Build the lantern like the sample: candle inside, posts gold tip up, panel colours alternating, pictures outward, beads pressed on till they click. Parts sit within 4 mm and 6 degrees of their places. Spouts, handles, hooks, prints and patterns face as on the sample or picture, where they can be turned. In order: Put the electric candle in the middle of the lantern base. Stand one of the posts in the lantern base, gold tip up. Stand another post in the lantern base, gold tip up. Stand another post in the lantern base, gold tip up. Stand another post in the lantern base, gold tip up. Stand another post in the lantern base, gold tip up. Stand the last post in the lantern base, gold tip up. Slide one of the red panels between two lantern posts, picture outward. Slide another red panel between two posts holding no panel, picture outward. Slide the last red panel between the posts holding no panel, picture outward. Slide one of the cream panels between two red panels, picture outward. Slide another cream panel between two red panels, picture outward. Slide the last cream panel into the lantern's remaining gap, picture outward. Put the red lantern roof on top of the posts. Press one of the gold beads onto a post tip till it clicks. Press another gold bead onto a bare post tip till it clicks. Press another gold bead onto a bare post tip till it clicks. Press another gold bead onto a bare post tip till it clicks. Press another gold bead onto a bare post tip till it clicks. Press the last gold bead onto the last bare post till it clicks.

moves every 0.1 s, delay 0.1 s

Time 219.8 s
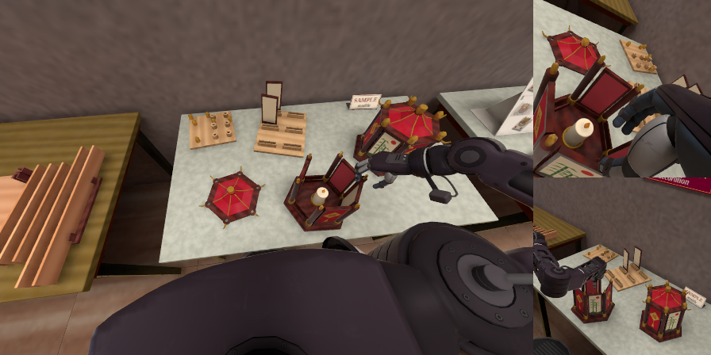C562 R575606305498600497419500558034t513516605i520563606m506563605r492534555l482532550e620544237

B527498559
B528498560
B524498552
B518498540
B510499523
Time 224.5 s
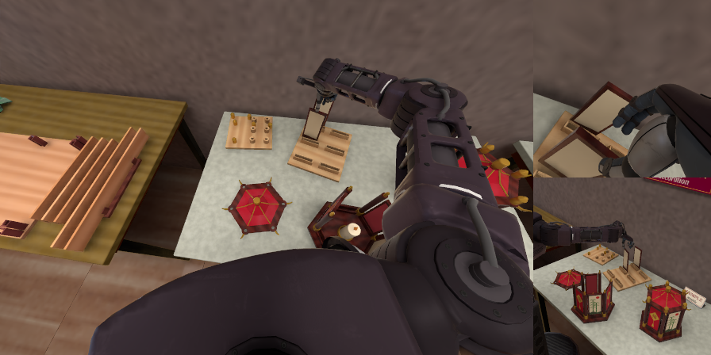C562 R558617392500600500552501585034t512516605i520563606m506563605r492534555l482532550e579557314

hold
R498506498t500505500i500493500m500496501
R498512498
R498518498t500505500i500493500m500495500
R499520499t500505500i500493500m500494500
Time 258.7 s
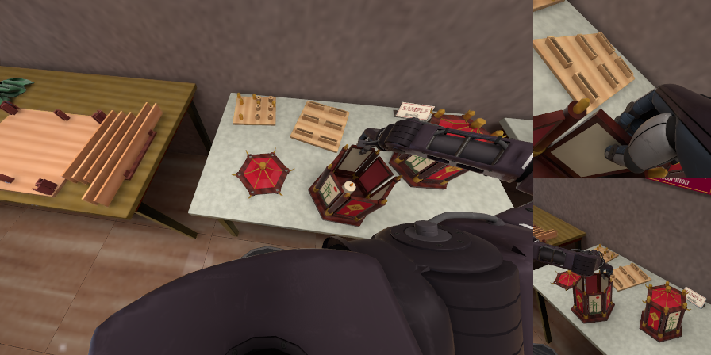C562 R587621342502600499517501599006t513529605i520548605m505547605r492535549l481535544e617549268

R499504499
R499505499
R499505500
R499505500
R499505500
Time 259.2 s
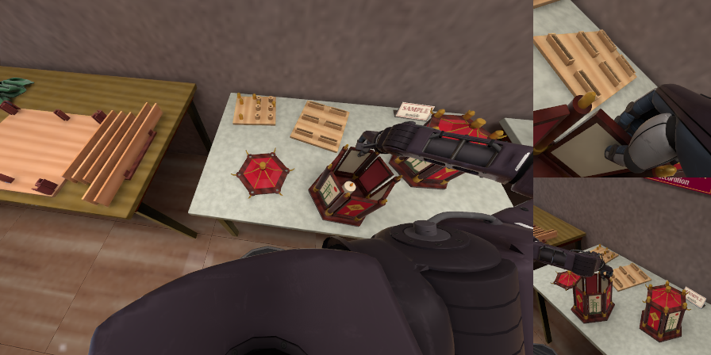C562 R587624342502600499517501599006t513529605i520548605m505547605r492535549l481535544e617550269

R499504499
R499504499
R499503500
R499502500
hold
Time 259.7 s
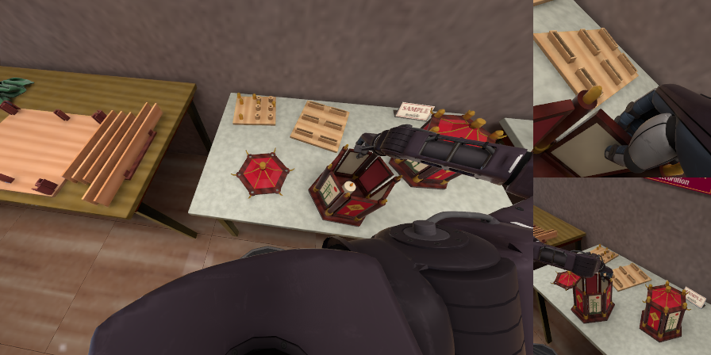C562 R587626342502600499517501599006t513529605i520548605m505547605r492535549l481535544e617551269

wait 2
R499500500t500504499i499498499m500498499
Rt500501500i500499500m500499500
Rt500498500i500502500m500502500
Rt500496500i500504500m500504500
Rt500490500i501511500m500512500r500500501l500500501
Rt500480499i500521500m500522500r500499504l500499503
Rt500483500m500518500
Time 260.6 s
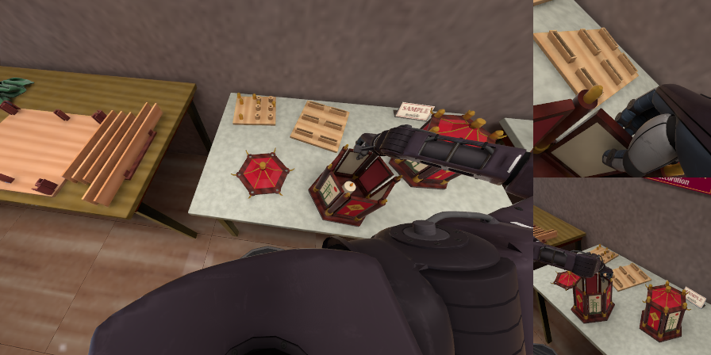C562 R587626342502600499517501599022t513522605i521556605m505556605r492535550l481535545e617551270

Rt500490500r500499504l501498503
Rr500499503l501499503
hold
hold
hold
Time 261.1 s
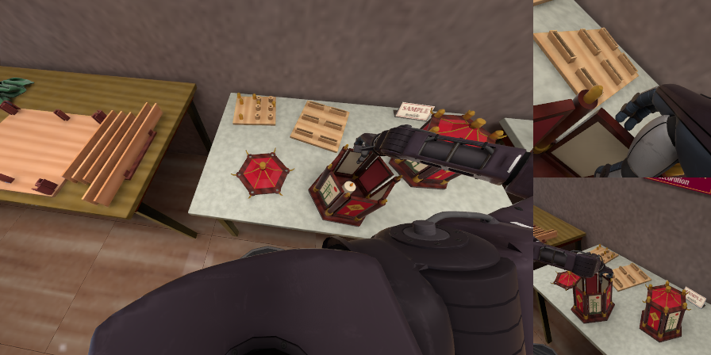C562 R587626342502600499517501599050t513508605i520571605m505571605r492533555l482533549e617551270

hold
R499499500
R499498500
hold
R499495499
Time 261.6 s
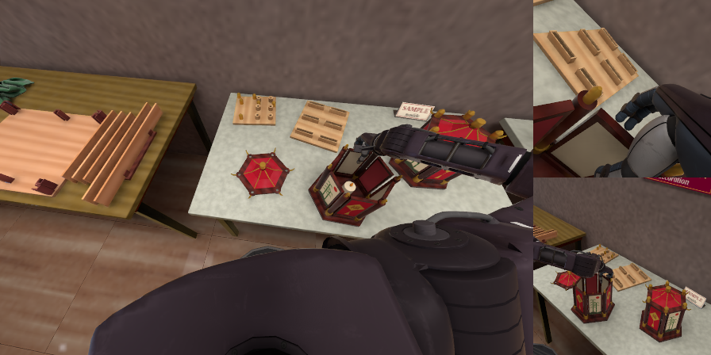C562 R587626342502600499517501599050t513508605i520571605m505571605r492533555l482533550e617551270

R499489499
R499481500
R499473500
R494465500500495500500
R487457500500489500500
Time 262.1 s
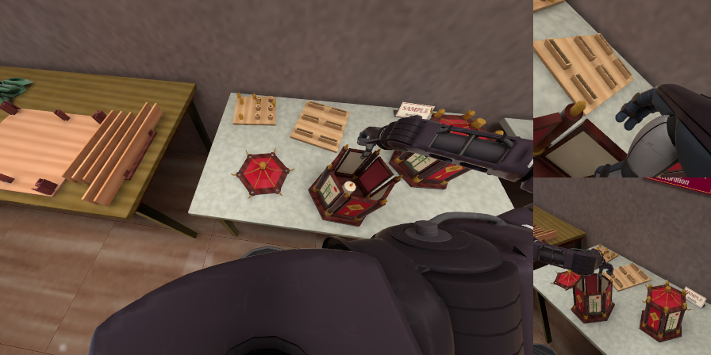C562 R587617342502600499516500599050t513508605i520571605m505571605r492533555l482533550e618548268

R474463501500484500500
R457481502500481501500
R446500503500480501500
R444515504500481501500
R445523504500481500500
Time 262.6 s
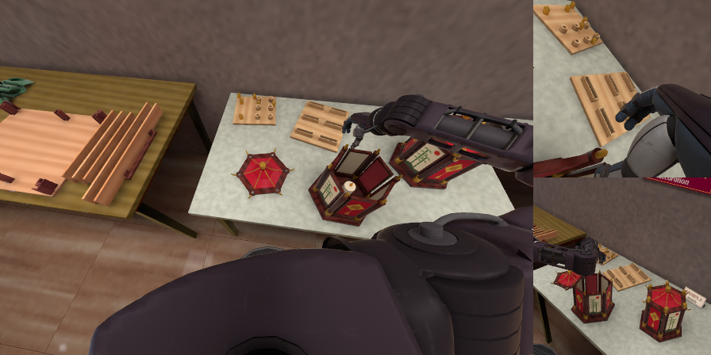C562 R569607343502600500486500599050t513508605i520571605m505571605r492533555l482533550e617548270

R446525503500481500500e483536527
R445525502500481501500e480534527
R446524503500481501500
R446525502500481501500
R446525502500481500500
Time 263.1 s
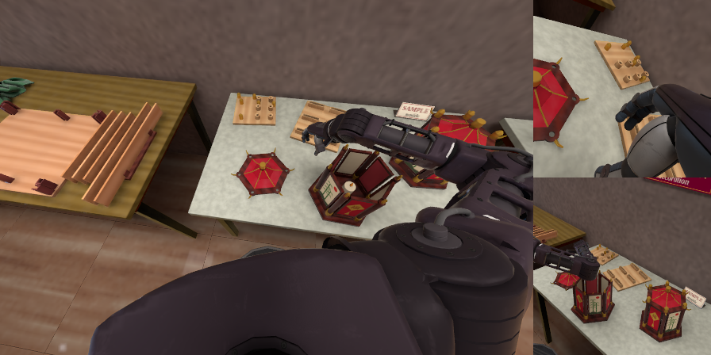C562 R541620345501600500454501589050t513508605i520571605m505571605r492533555l482533550e608567284

R446525503500481500500
R446525503500481501500
R449525502500481501500
R452524502501482501500
R460522501501485500500
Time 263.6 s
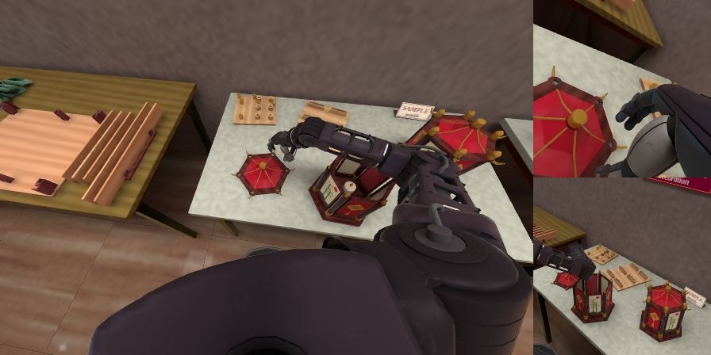C562 R515633346500600499427500568050t513508605i520571605m505571605r492533555l482533550e591582296

R469519500500489500500
R479516500500492500500
R487512500500494501500
R493509500500496500500
R497506499500498500500
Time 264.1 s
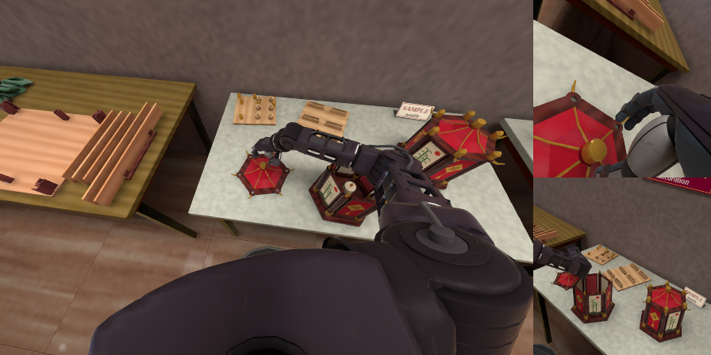C562 R502642347500600499416500555050t513508605i520571605m505571605r492533555l482533550e579588301

R499503499
hold
hold
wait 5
R500505499t500504500i500494500m500495500
R500511499
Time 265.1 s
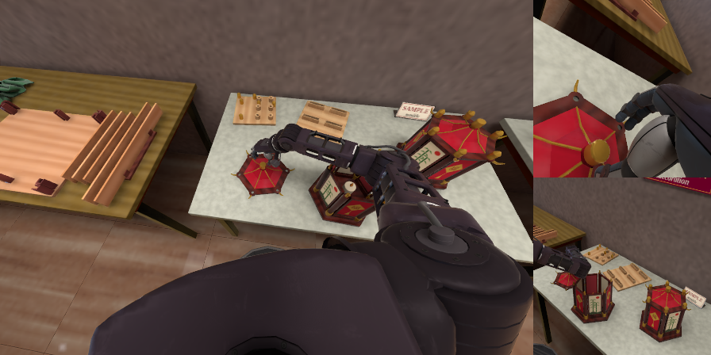C562 R502643347500600499416500554050t513508605i520571605m505570605r492533555l482533550e578589301

R499517499t500504500i500495500m500495500
R499519500501500500500t500504500i500495500m500495500e496504499
R499516499t500504500i500495500m500495500
R499512499t500504500i500495500m500495500
R500508499t500505500i500496500m501495500
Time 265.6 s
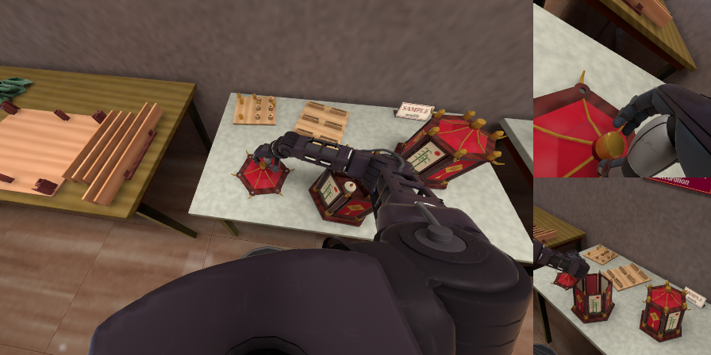C562 R502651347500600500416500554034t513515605i520561605m505562605r492533555l482533550e577591301

R499504499t500505500i500496500m501495500
R499501499t500506500i500496500m500495500
Rt500506500i500496500m500494500
Rt500506499i500496500m500497499
Rt500501499i500495500m500500499
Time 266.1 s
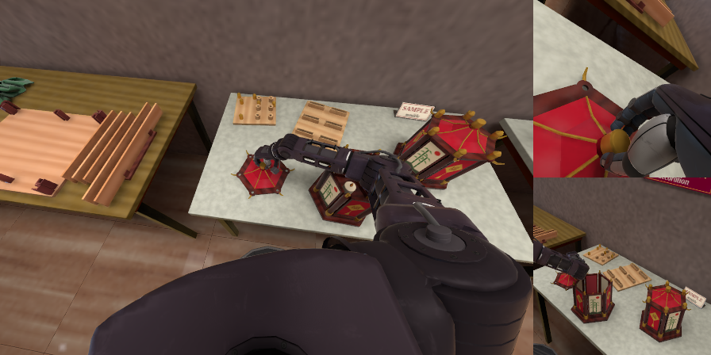C562 R502653347500600500416500554021t513521605i520555605m506555606r492533555l482533550e576592300

Rt500506499i500498500m500496499
Rt501514496i499495498m499492497r500501499l500500499
Rt501518495i499494498m499490497r500500497l500500498
Rt501517495
Ri499494498r500500498l501500498
Rr500500498l501501498
Rr500500498
hold
Rr500500498l500500498
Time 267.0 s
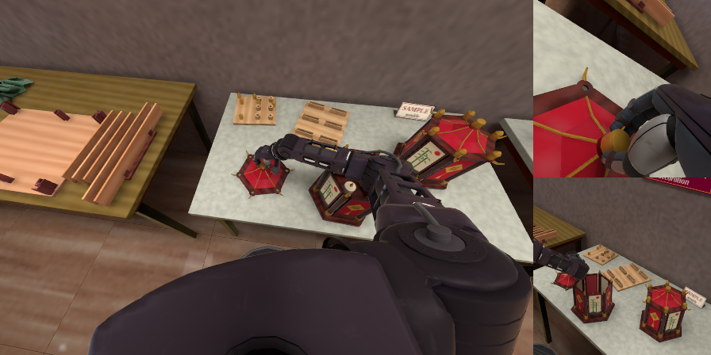C562 R502653347500600500416500554019t513523605i520554605m505555606r492534551l483534546e576592300

R500496499
R500490499
R499480500t501517495i499493498r500501498l500500498
R499471499500501500500t501519494i498492498m500490496
R500461499500502500500t501521493i498491497m500489495l500501499
R501450499500503500500i498490497r499501499
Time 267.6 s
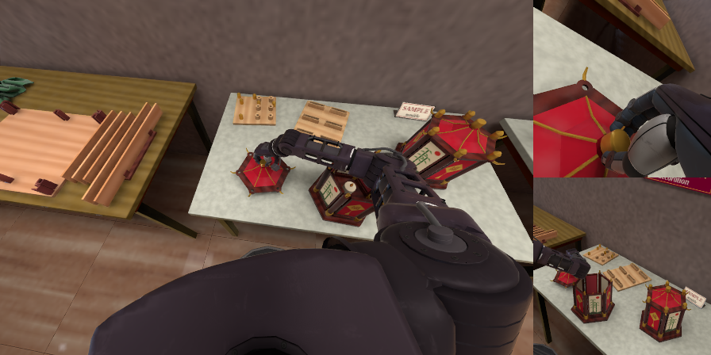C562 R502647347500600500416500554019t513523604i520554605m505555606r492534548l482534543e578589301

R502443498500503500500t502521493
R504440497500504500500r499501499l500501500
R506440496500504500500
R509441496500504500500
R513442494499503500500
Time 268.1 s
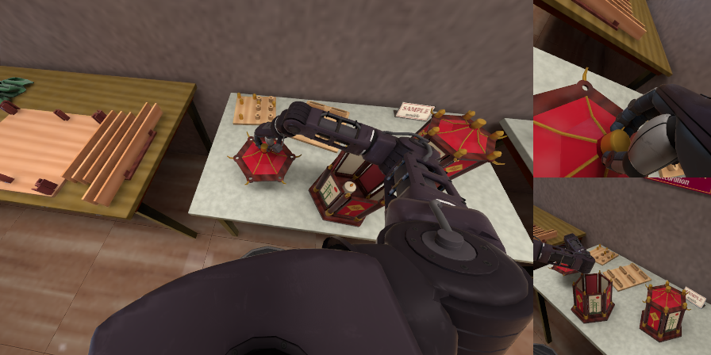C562 R504619346500600500420500560019t513523605i520554605m505554605r491535547l482535543e584579304

R518444492499503500500
R526449490500503500500
R535458487500504500500
R543471484500504500500
R550484481499504500500
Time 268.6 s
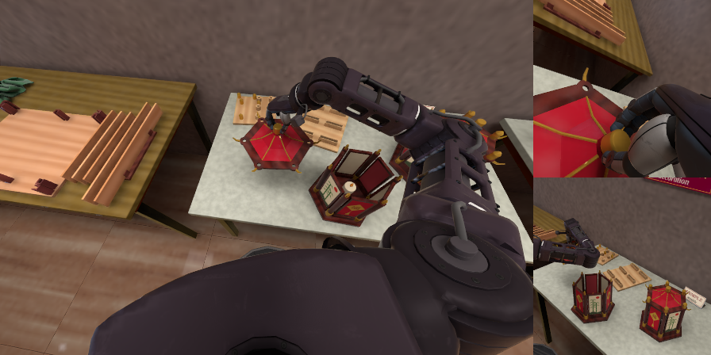C562 R516593342499600500424499565019t513523605i520554605m505554605r491536547l482535543e594566302

R554494480499503499500
R556498480499503499500
R554499480500504500500
R554499480500504500500
R554499480500503500500
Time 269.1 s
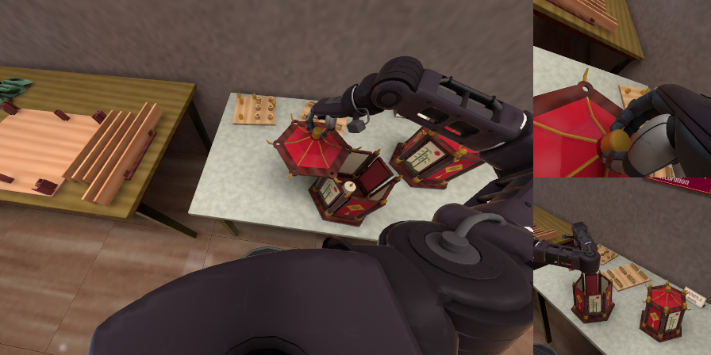C562 R543590333499600500428500569019t513523605i520554605m505554605r491536547l482535543e614552278

R555499481500504500500e512458443
R553500482500504500500t501521493r500501500
R549501483500504500500
R542503485499503499500
R532504488499502499500
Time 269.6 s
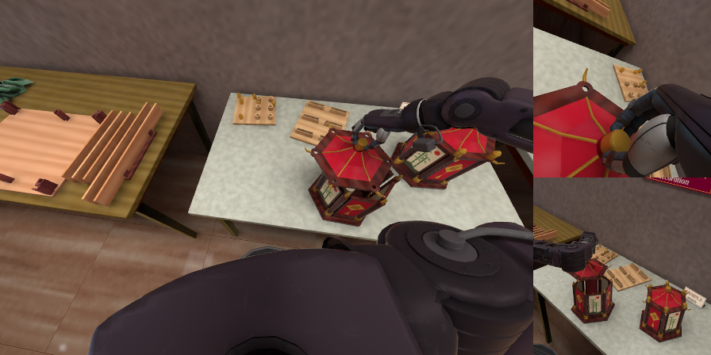C562 R570590323499600500433499574019t513523605i520554605m505554605r491536547l482535543e619532251

R522506492
R513506495500501499500
R507506498
R502504499
R500502500
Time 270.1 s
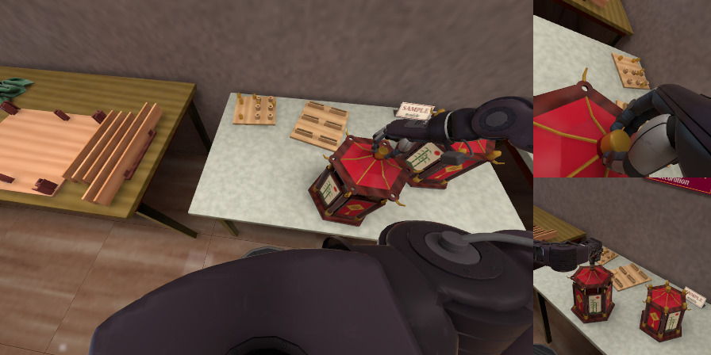C562 R582593319500600500435500576019t512523605i520554605m505554605r491536547l482536543e618529243

hold
hold
hold
hold
hold
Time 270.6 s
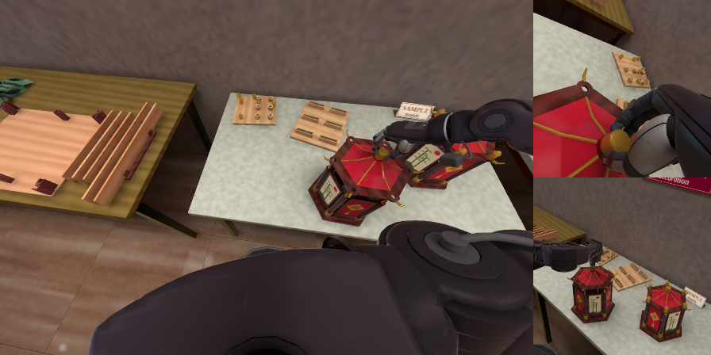C562 R582594319500600500435500576019t512523605i520554605m505554605r491536547l482536543e619529243

R497499500
hold
hold
hold
R498500500
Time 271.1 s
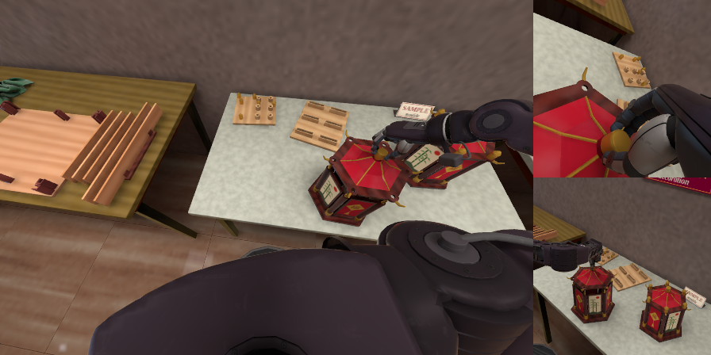C562 R582594319500600500435500576019t512523605i520554605m505554605r491536547l482536543e619529244

R498502500
R498504499501500500500
R498504499
R498504499501500500500
R498504500
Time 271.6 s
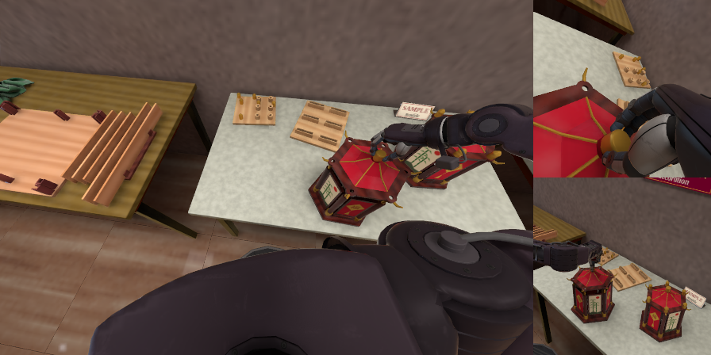C562 R582596319500600501434499576019t512523605i520554605m505554605r491536547l482536543e619529244

R499505500
R499505500
R499504500
R498504500
R498504500
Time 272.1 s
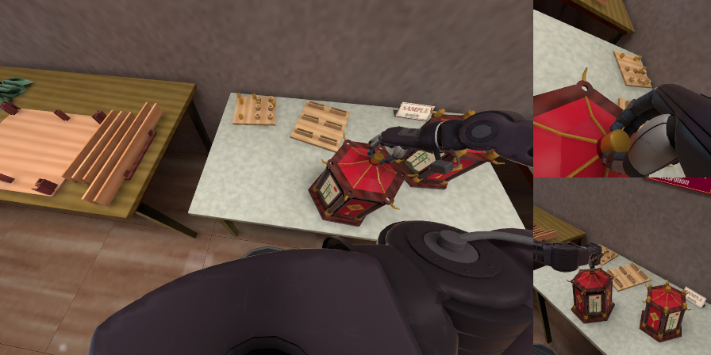C562 R582599319500600501434499576019t512523605i520554605m505554605r491536547l482536543e619530245

R498504500
R499504500
R499504500
R499504500
R498504500
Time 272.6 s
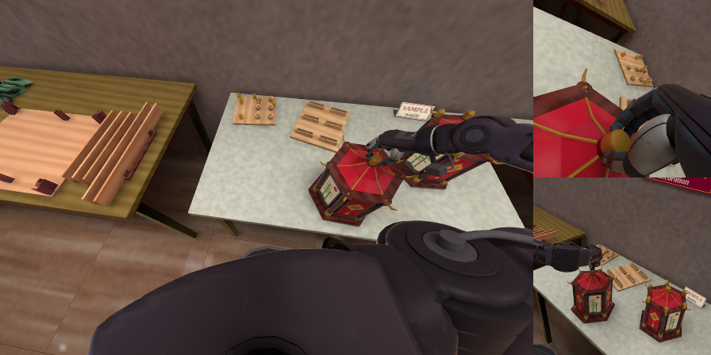C562 R582602319500600501435499576019t512523605i520554605m505554605r491536547l482536543e619531246

R498504500
R498503500
R499502500
hold
hold
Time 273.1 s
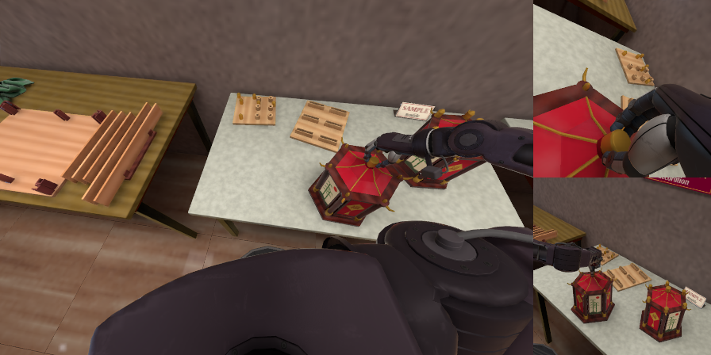C562 R582604319500600501434499576018t513523605i520554605m505554605r491536547l482536543e619531247

Rt500515496i499493498m500492498
R498499500t500504499i500498499m500498499
R498498500t500499500i500501500m500501500
R499497500t500497500i500503500m500503500
R499493500t500495500i500505500m500506500
R498488500t500490499i500511500m500511499r500500503l500500502
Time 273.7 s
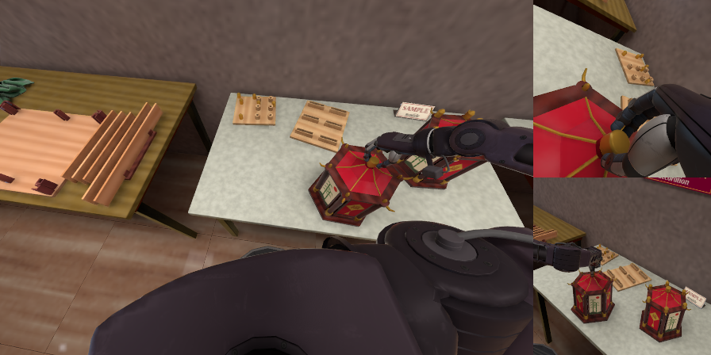C562 R582603319500600501435499576024t512520605i520556605m505557606r491536547l482536543e619531246

R498484500t500493500i500509500m500508499r500498505l501498504
R499483500i500505500r500497504l501498505
R499485500r500499504l500499503
R498488500r500500504l500500502
R498492500t500501500
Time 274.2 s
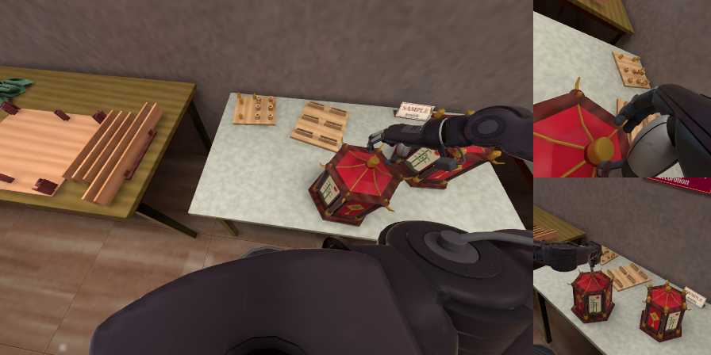C562 R582596319500600501434499576041t512512605i520566605m505566605r491534553l482534548e619529244

R499495501l500500501
hold
hold
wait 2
B501500501
B504497508
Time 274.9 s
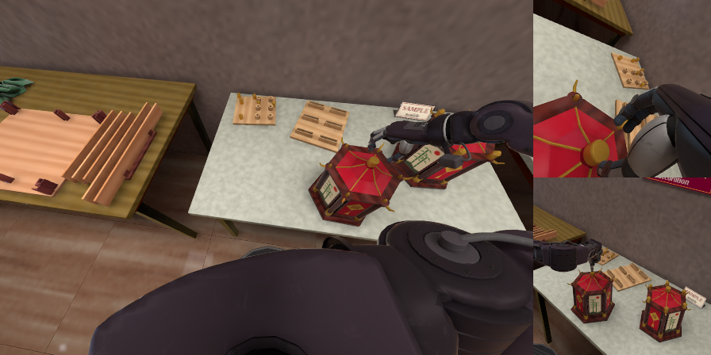C562 R582594319500600501435499576040t512513605i520565605m505566605r491534555l482534549e619529243

B511493521
B519488536
B526484549
B532481559
B536479566
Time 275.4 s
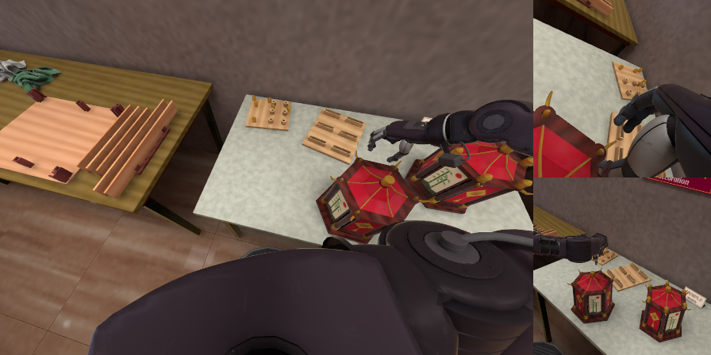C562 R582594320500600501435499576040t512513605i520565605m505566605r491534555l482534549e618529240

B538477570
B539477572
B537479569
B535480564
B529483555
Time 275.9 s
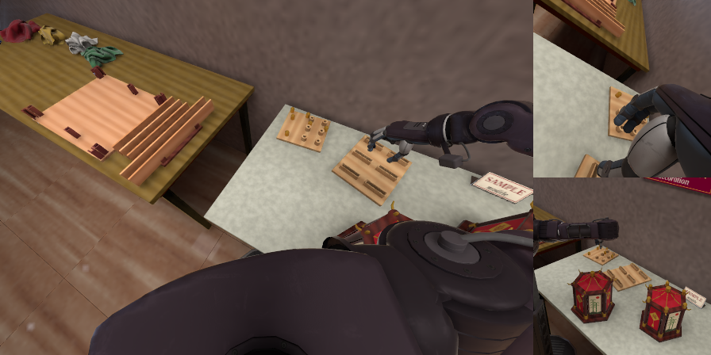C562 R582594319500600501434499576040t512513605i520566605m505566605r491534555l482534549e618529238

B524486544
B516490531
B508494516
hold
hold
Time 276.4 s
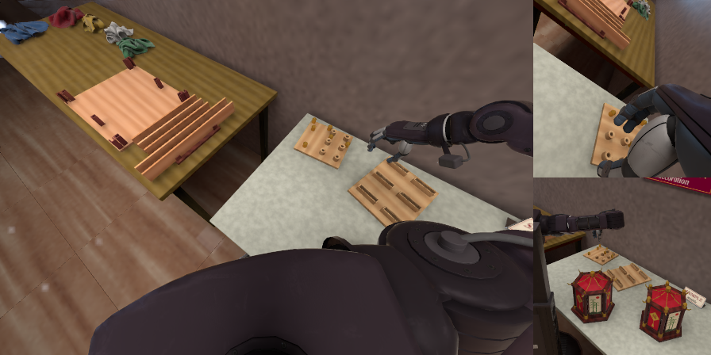C562 R582594319500600501434499576040t512513605i520566605m505566605r491534555l482534549e618529242

hold
hold
R499501502
hold
hold
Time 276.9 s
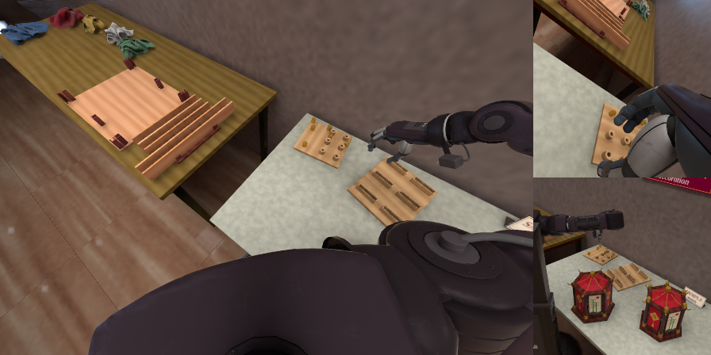C562 R582594319500600501435499576040t512513605i520566605m505566605r491534555l482534549e619529243

R498500500
R496504505500501500500
R493509512500503500500
R489516520500506500500
R485522528500508500500
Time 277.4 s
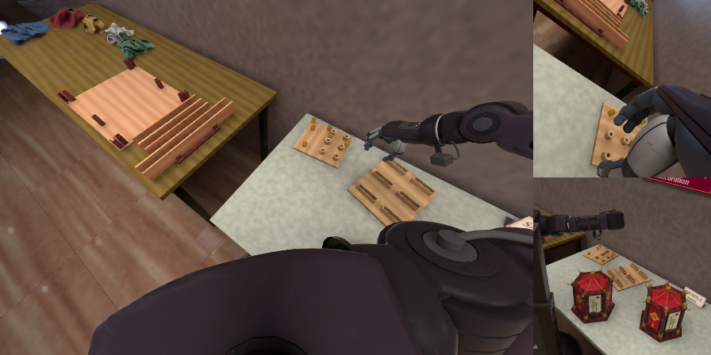C562 R580596322500600501437499577040t512513605i520565605m505566605r491534555l482534549e619530246

R481529535500510500500
R479533540500511500500
R478534542500512500500
R478534542500512499500
R478534542501512499500
